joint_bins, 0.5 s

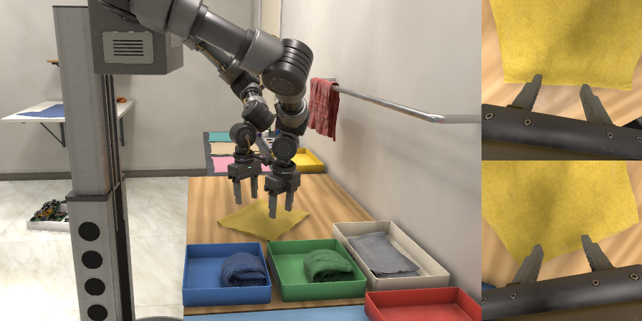R joints 68 1 -124 74 -47 -10 33, 438 -38 55, -3 8 -100, 74 67 3, 62. L joints 48 13 -99 94 -68 -45 116, 339 70 54, 7 -4 -100, -74 -67 -3, 61. Torso joints 941. Base. Camera 289 -1168 537, 2 96 -28, 100 -2 1

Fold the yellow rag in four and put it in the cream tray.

118 114 131 89 120 145 76 152 119 124 135 113 138 127 144 154 128 128 128 128
